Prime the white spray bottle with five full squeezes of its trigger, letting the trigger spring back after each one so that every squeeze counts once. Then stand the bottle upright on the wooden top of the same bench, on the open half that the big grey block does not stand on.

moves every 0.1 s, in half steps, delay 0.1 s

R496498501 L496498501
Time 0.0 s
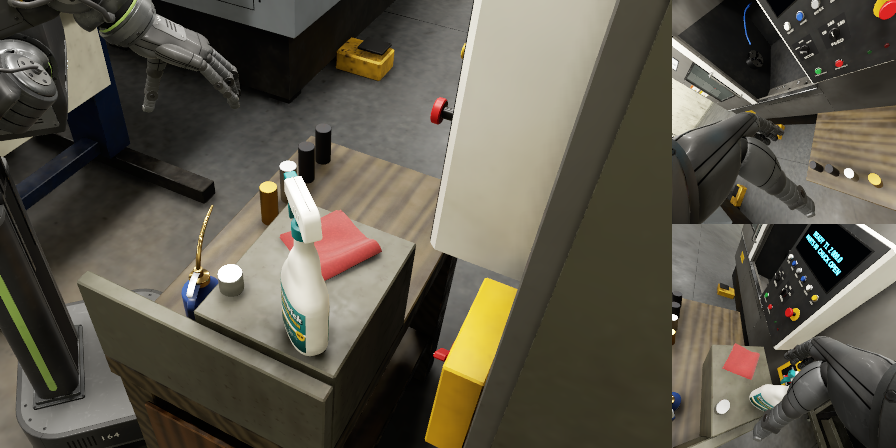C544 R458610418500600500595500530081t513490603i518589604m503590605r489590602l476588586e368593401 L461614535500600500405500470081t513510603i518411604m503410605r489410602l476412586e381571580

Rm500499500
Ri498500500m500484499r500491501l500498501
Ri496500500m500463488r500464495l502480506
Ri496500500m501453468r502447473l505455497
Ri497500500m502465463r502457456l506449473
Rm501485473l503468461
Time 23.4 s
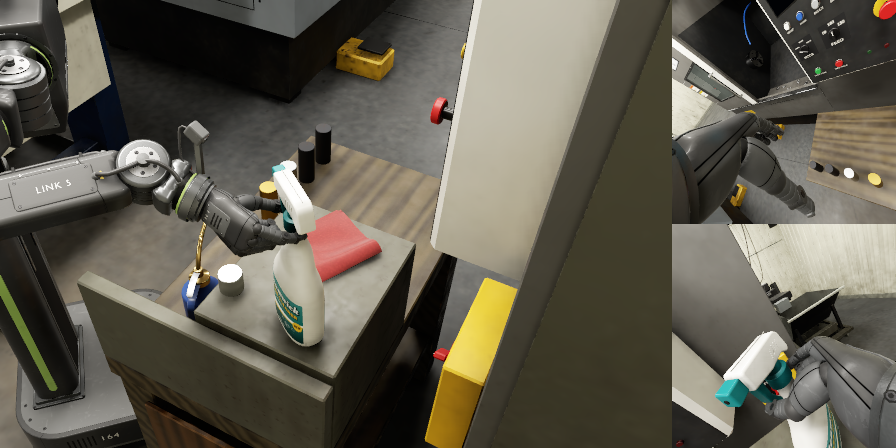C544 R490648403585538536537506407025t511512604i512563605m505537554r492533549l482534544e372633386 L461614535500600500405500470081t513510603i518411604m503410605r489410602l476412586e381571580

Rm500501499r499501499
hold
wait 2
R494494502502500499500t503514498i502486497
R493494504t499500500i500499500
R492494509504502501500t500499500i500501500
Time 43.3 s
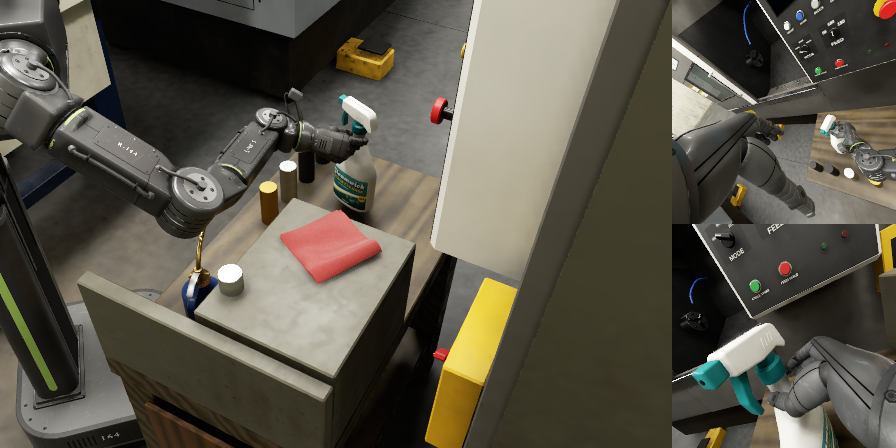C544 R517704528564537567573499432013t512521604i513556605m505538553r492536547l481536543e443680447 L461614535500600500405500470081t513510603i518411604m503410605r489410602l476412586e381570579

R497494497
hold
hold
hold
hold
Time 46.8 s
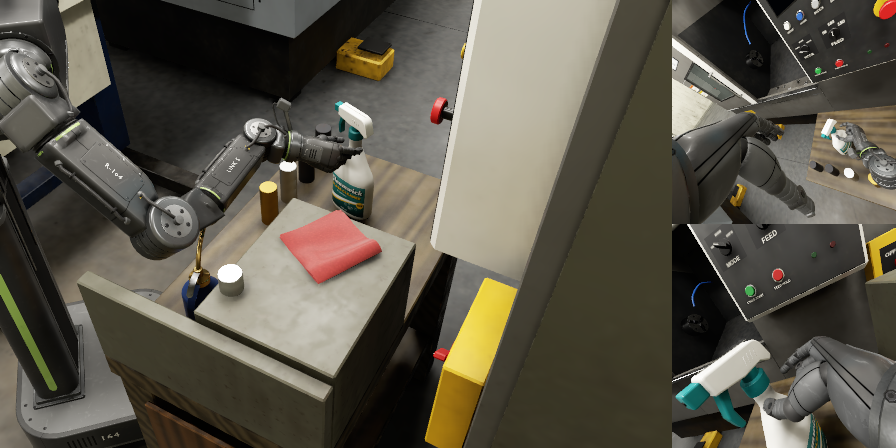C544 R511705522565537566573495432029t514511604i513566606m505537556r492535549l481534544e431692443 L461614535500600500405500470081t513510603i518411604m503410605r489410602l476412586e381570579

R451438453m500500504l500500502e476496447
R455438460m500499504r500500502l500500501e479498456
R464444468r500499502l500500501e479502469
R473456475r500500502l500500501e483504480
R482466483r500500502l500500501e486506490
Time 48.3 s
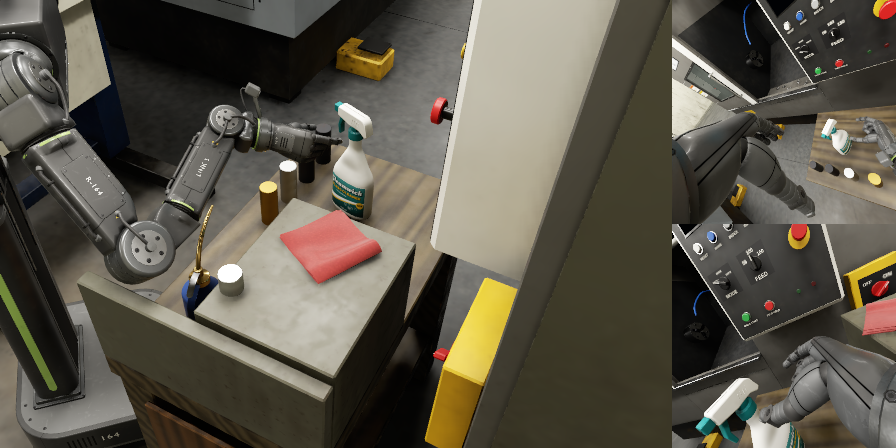C544 R499689510565537567573495432039t513503605i513575605m505536562r492534555l482533550e424692430 L461614535500600500405500470081t513510603i518411604m503410605r489410602l476412586e381571579

hold
hold
hold
hold
hold
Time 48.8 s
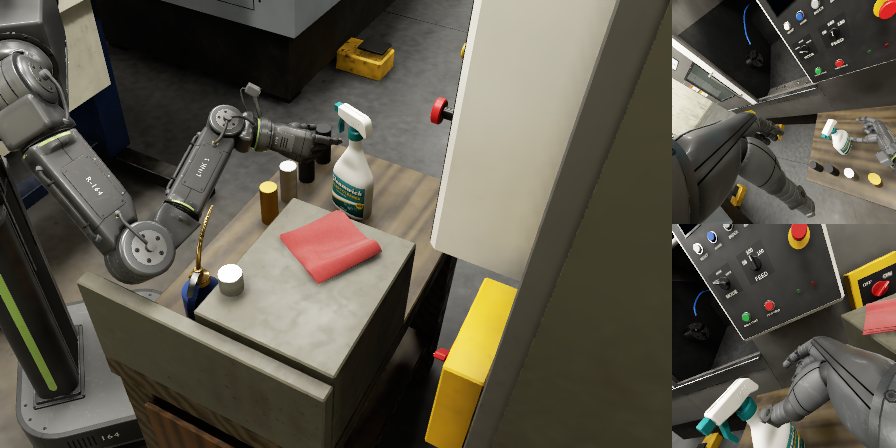C544 R499689510565537567573495432039t513503605i513575605m505536562r492534555l482533550e424692430 L461614535500600500405500470081t513510603i518411604m503410605r489410602l476412586e381571579

hold
hold
hold
hold
hold
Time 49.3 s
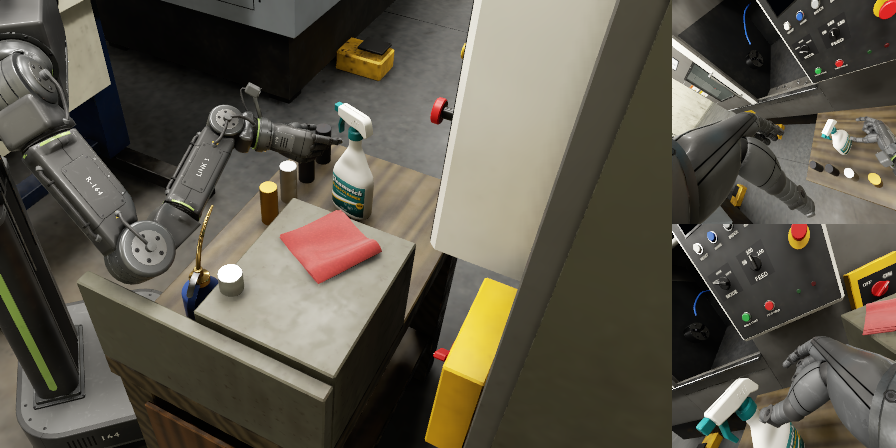C544 R499689510565537567573495432039t513503605i513575605m505536562r492534555l482533550e424692430 L461614535500600500405500470081t513510603i518411604m503410605r489410602l476412586e381571579

hold
hold
hold
hold
hold
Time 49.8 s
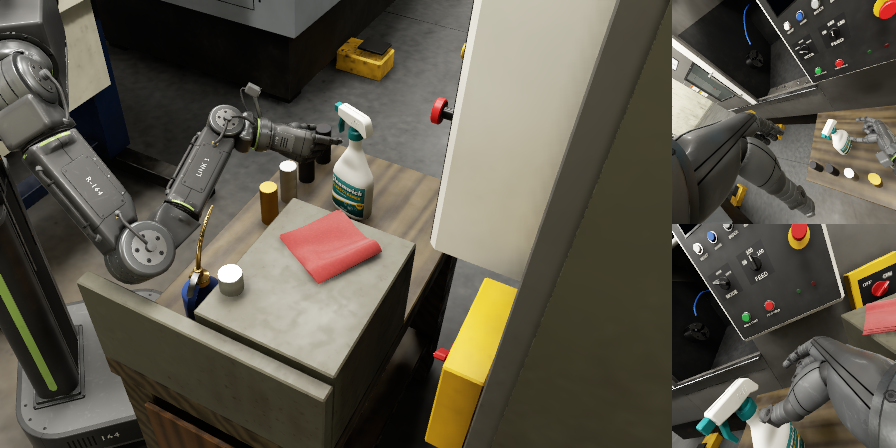C544 R499689510565537567573495432039t513503605i513575605m505536562r492534555l482533550e424692430 L461614535500600500405500470081t513510603i518411604m503410605r489410602l476412586e381571579

done
